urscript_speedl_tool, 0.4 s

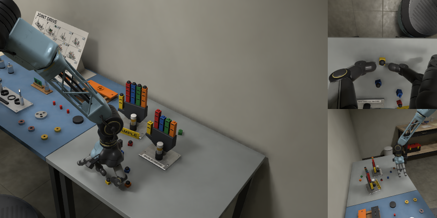R -136 993 922, -2 100 2, -78 -3 63, 29, tips 0 -27 158, 30 125 157, 0 25 160, -30 125 157. Base. Camera 1022, 4 58 81, 100 -7 0

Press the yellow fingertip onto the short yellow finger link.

speedl(in_tool([-0.001, 0.000, 0.051, 0.01, -0.01, 0.00]), a=5)
rq_move(208)
set_thumb([0.000, 0.004, -0.001])
set_index([0.000, 0.000, 0.000])
set_middle([0.000, 0.000, 0.000])
set_ring([0.000, 0.000, 0.000])
set_base([0.000, 0.000, 0.000])
